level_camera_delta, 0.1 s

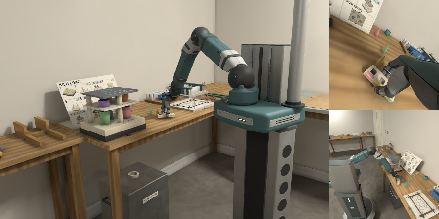R -9 497 1774, -10 99 -3, -37 -1 93, 34, tips 15 21 124, 21 71 125, 4 69 125. Base. Camera 1326, -1 25 97, 100 3 0

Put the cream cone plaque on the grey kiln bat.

R500449498500500500485t501510498i500495499m500497499
